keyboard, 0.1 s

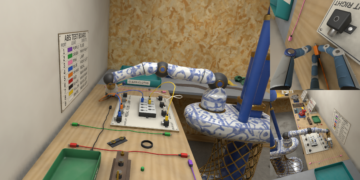R -120 497 1365, 5 66 75, -4 75 -66, 23, tips 0 -20 147, 17 9 146, -17 9 146. Base. Camera 516, 2 31 95, 100 -8 0

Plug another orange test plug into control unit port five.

> x8 thumb 0 1 0 index -1 0 0
